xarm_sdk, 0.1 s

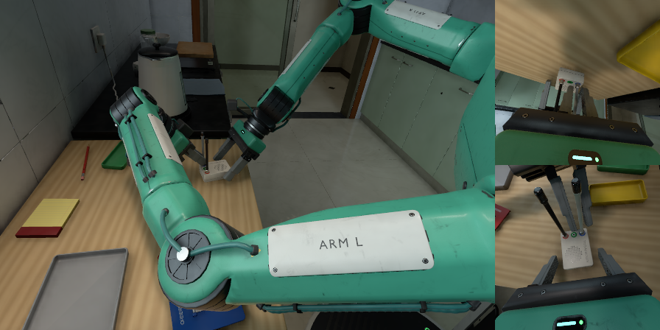R 621 22 822, 40 50 -77, 78 -62 0, 80. L 671 60 851, -31 -58 -76, 88 -48 1, 17. Camera 294 540 1255, 36 -74 -57, -87 -48 7
right.set_servo_cartesian([621.5, 21.7, 822.5, 179.7, -40.0, 51.8])
right.set_gripper_position(618)
left.set_servo_cartesian([671.2, 59.9, 851.0, 179.4, 40.9, 61.1])
left.set_gripper_position(133)

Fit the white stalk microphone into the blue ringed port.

right.set_servo_cartesian([621.5, 21.6, 822.4, 179.7, -39.9, 51.9])
left.set_servo_cartesian([674.6, 67.6, 857.0, 179.4, 40.9, 61.1])
